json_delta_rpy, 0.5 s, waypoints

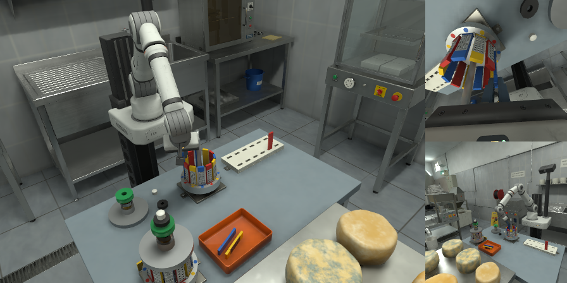R 520 -112 162, -42 28 -86, -54 -84 -1, 7. Base. Camera 1273 -574 777, -66 52 -54, 64 77 -4

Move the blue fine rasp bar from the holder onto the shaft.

{"arm": {"position": {"x": -0.2, "y": 1.2, "z": -11.5}, "grip": 0.00}, "base": {"forward": -0.1, "left": 0.0, "turn_left": 0.0}}
